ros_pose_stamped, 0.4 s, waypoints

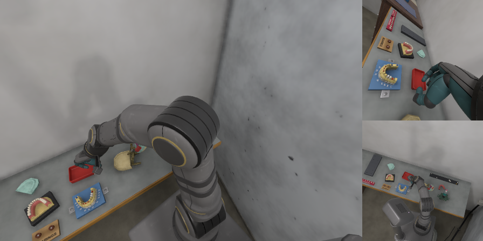R 419 190 130, -1 0 -100, 69 73 0, 8, tips 14 24 90, 15 54 91, 5 37 62. Base. Head -39 48. Camera 1 109 688, 52 -43 -74, -63 -78 0
pose: {position: {x: 0.4188, y: 0.1903, z: 0.1302}, orientation: {x: -0.369, y: -0.929, z: 0.000, w: 0.003}}
gripper: {position: 0.0084}
thumb: {thumb_x: 0.0144, thumb_y: 0.0245, thumb_z: 0.0904}
index: {index_x: 0.0149, index_y: 0.0543, index_z: 0.0912}
middle: {middle_x: 0.0054, middle_y: 0.0367, middle_z: 0.0622}
base: {forward: 0.0000, left: 0.0000, turn_left: 0.000}
head: {pan: -0.682, tilt: 0.830}

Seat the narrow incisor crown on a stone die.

pose: {position: {x: 0.4911, y: 0.0859, z: 0.1703}, orientation: {x: -0.625, y: -0.780, z: 0.000, w: 0.003}}
gripper: {position: 0.0094}
thumb: {thumb_x: 0.0143, thumb_y: 0.0243, thumb_z: 0.0901}
index: {index_x: 0.0149, index_y: 0.0542, index_z: 0.0911}
middle: {middle_x: 0.0054, middle_y: 0.0367, middle_z: 0.0623}
base: {forward: 0.0002, left: -0.0004, turn_left: 0.000}
